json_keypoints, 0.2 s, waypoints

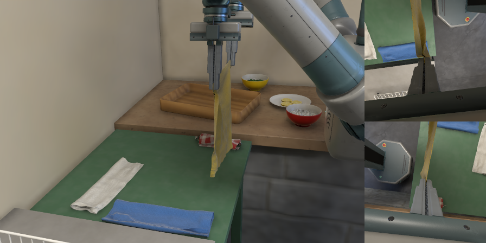R 440 -157 378, 0 31 -95, 100 0 0, 2. L 441 110 382, -1 18 -98, -100 0 1, 2. Base. Camera 241 1066 694, 27 -88 -39, -96 -28 -4
{"right": {"points": [439.6, -193.9, 492.4, 429.1, -157.2, 378.1, 450.9, -157.3, 378.2]}, "left": {"points": [442.0, 89.4, 500.5, 430.3, 110.4, 382.4, 452.2, 110.5, 382.3]}, "base": [0.0, 0.0, 0.000]}

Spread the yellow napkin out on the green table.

{"right": {"points": [439.5, -193.8, 492.5, 429.9, -157.1, 378.2, 449.9, -157.2, 378.2]}, "left": {"points": [441.9, 89.6, 500.5, 431.2, 110.6, 382.4, 451.2, 110.7, 382.3]}, "base": [0.1, -0.2, 0.000]}
